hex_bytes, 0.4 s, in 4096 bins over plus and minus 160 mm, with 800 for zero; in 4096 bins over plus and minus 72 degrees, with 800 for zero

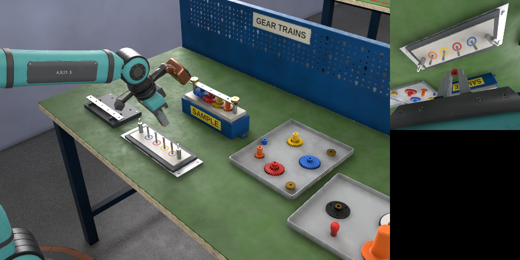R -131 727 1124, 30 93 20, -57 1 82, 16. Camera 834, -3 56 83, 100 5 0

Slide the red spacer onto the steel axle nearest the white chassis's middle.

8A185387C7FE8007F7FFF
